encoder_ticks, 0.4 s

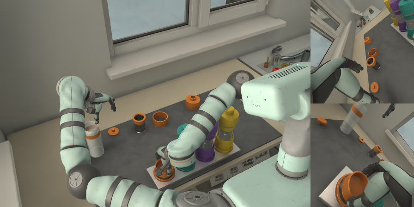R joints 116 6 -93 97 -145 102 -89, 386 152 63, 0 -1 -100, 100 -5 0, 61, tips 13 2 104, 18 76 105, 3 76 105. L joints 73 58 -29 69 131 -107 -7, 600 278 197, 0 0 -100, -42 91 0, 73, tips 13 2 105, 18 -82 106, 3 -85 105. Torso joints 221. Base. Camera -157 447 886, 68 -34 -65, -46 -89 -3
3367,2117,992,3149,400,3205,1035,61,13,2,104,18,76,105,3,76,105,2881,2705,1720,2829,3534,825,1971,73,13,2,105,18,-82,106,3,-85,105,221,0,0,2048

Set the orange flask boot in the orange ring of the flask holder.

3350,2105,975,3142,387,3193,1051,46,12,13,104,18,69,105,3,73,105,2859,2729,1740,2760,3517,830,1916,74,13,4,104,18,-83,105,3,-83,105,221,0,0,2048
